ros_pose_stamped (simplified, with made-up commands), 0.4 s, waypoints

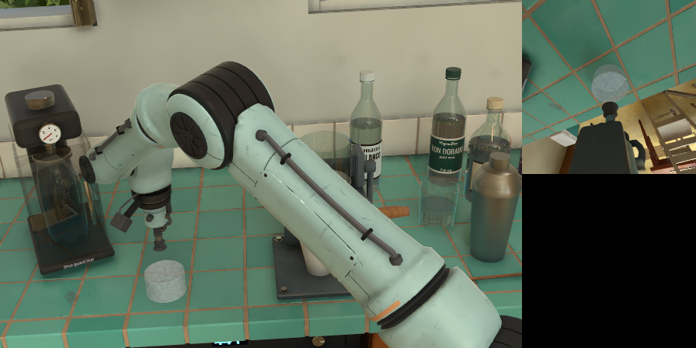R 716 -550 97, 0 0 -100, -98 17 0, 40. Camera 456 412 738, 6 -89 -46, -100 -4 -5
pose: {position: {x: 0.7159, y: -0.5495, z: 0.0971}, orientation: {x: 0.643, y: -0.766, z: -0.002, w: 0.000}}
gripper: {position: 0.0400}

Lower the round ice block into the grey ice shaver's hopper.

pose: {position: {x: 0.7140, y: -0.5481, z: 0.0478}, orientation: {x: 0.643, y: -0.766, z: 0.000, w: -0.003}}
